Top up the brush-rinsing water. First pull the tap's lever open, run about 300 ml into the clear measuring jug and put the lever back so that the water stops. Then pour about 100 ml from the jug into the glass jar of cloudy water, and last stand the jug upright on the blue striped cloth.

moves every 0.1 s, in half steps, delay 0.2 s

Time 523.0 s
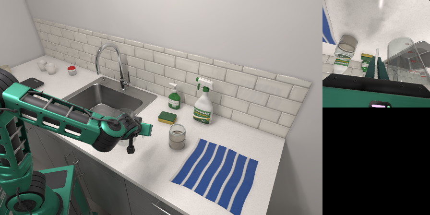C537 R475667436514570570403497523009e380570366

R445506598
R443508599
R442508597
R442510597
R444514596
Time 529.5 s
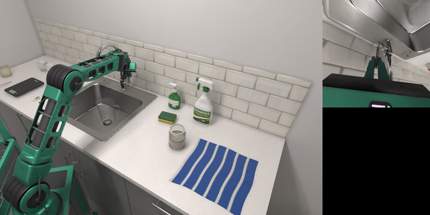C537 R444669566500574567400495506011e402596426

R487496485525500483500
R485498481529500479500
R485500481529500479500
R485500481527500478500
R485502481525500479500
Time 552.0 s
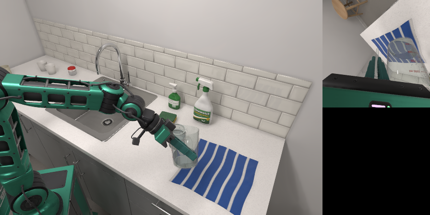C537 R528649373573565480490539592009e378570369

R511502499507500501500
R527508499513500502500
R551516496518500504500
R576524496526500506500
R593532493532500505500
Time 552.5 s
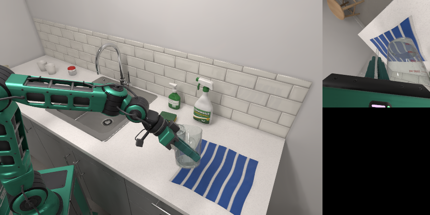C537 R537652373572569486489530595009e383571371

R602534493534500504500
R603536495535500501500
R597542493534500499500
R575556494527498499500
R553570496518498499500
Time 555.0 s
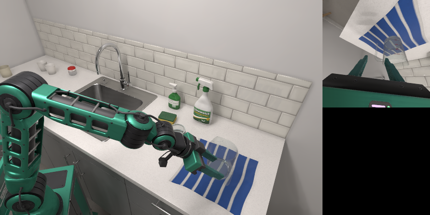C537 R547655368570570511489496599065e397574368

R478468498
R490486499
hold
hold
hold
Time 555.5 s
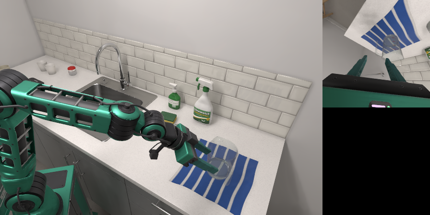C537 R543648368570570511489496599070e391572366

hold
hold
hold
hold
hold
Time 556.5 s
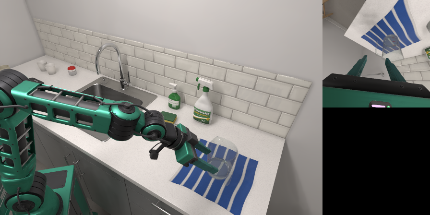C537 R543648368570570511489496599070e391572366

hold
hold
hold
hold
hold
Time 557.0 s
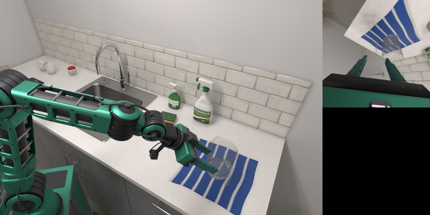C537 R543648368570570511489496599070e391572366

done
